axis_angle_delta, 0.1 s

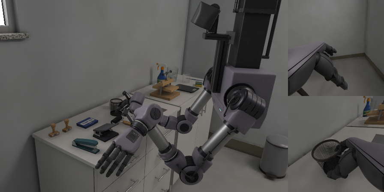R 617 -388 40, 72 -9 -69, -13 -99 0, 71, tips 15 5 125, 25 92 125, 5 89 125, -14 85 122, -36 85 109. L 531 406 179, 50 15 -85, -20 -94 -28, 96, tips 15 12 123, 26 -105 124, 5 -106 125, -16 -106 122, -40 -102 103. Base. Camera 401 1069 651, 3 -94 -33, -100 -5 5

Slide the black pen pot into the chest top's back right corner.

right position: -3.1 -2.6 0.0; rotation: -0.03 -0.01 -1.00 2.0; gripper: 5.6; thumb: 0.2 1.1 0.0; index: -0.1 -0.8 0.0; middle: 0.0 -0.3 0.0; ring: 0.0 0.0 0.0; little: 0.0 0.0 0.0
left position: 0.0 0.0 0.0; rotation: 0.77 -0.35 0.53 0.1
base: 0.0 0.0 0.0
